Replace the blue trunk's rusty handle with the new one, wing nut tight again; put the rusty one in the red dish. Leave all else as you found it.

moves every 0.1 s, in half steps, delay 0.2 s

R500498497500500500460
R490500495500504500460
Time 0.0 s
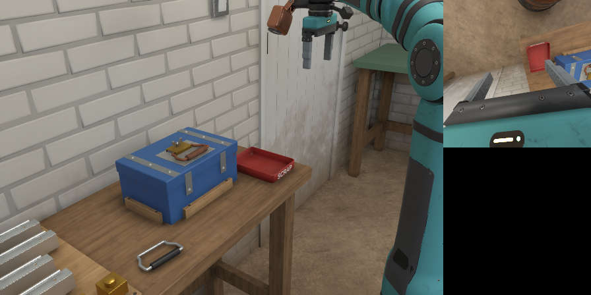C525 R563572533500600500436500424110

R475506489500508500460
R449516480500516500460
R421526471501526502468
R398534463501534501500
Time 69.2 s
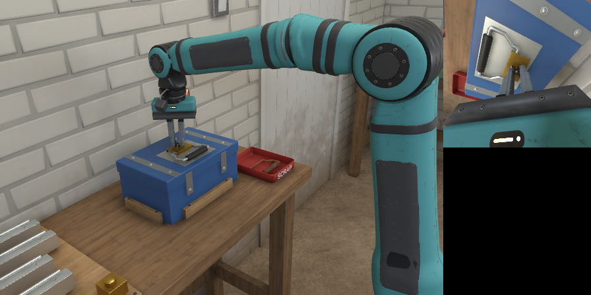C525 R463617501500600500400500504013

R499496498500630500500
R501496497500632500500
R500496497500626500500
R500496497500614500500
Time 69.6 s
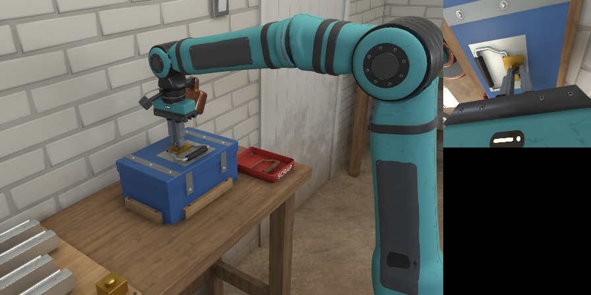C525 R463617501500600500424500564013

R499496497500596500500
R501496498500580500500
R500496498500560502500
R500496498500544502500
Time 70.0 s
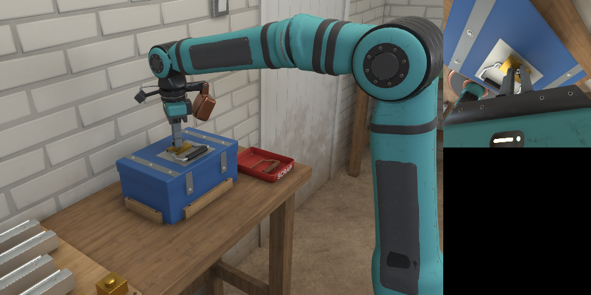C525 R463617501500600500479500598013

R500496498500528502500
hold
hold
hold
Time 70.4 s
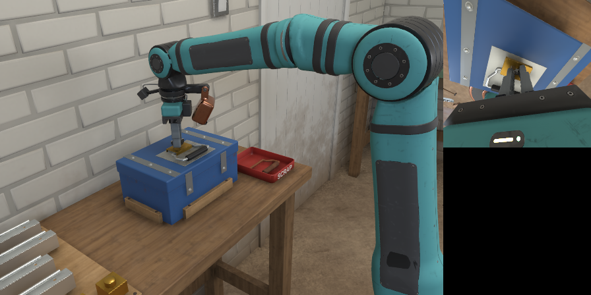C525 R463617501500600500506500600013

R500496498500504500527
hold
hold
hold
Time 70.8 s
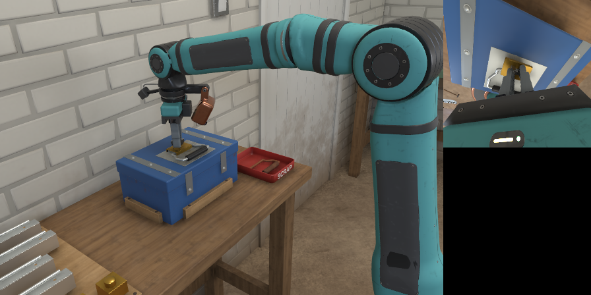C525 R463617501500600500509500600019

R502494498500502500510
R502482498
R504464498500500500500
R513436491
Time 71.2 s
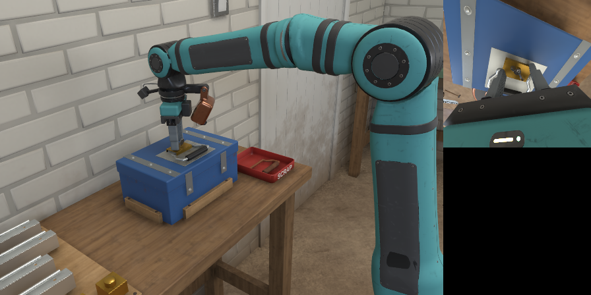C525 R463617501500600500510500599050

R522412484
R535396472
R541394468
R541406468
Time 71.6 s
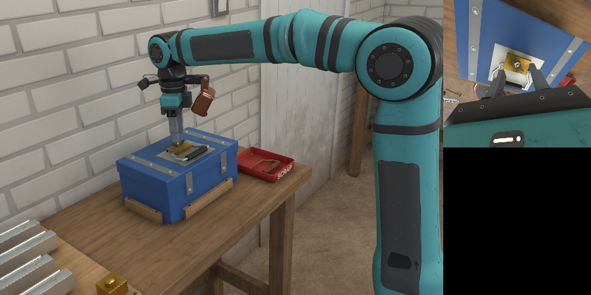C525 R464608500500600500510500599050

R535420472
R528442479
R519460486
R511476491
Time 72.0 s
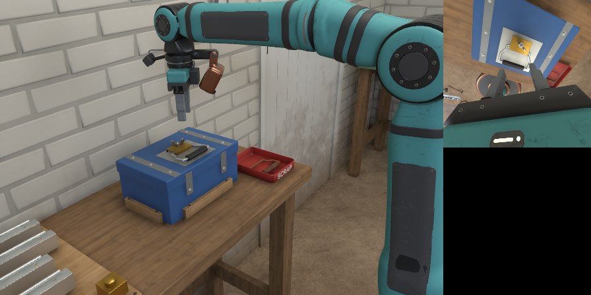C525 R471592495500600500510500599050

hold
hold
hold
hold
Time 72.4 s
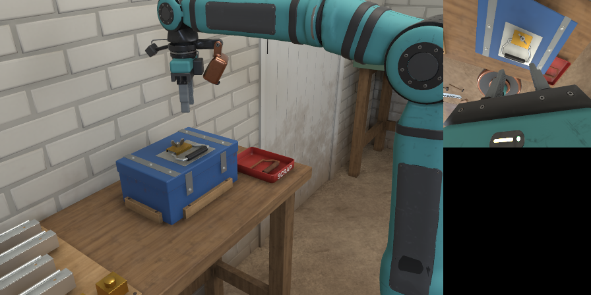C525 R473587493500600500510500599050

hold
R502500500
hold
hold
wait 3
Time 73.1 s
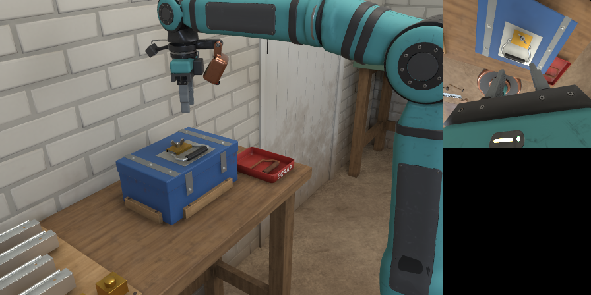C525 R473588493500600500510500599050

hold
hold
hold
hold
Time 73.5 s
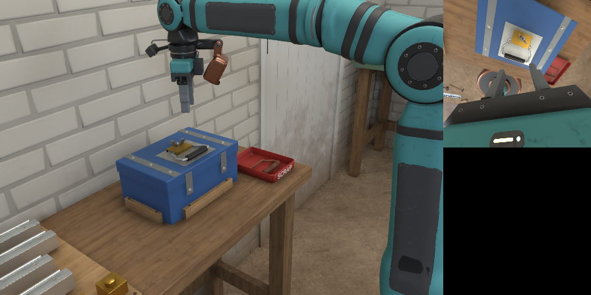C525 R473588493500600500510500599050

hold
hold
hold
hold
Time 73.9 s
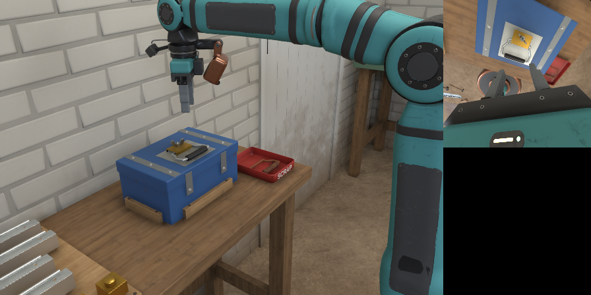C525 R473588493500600500510500599050

done
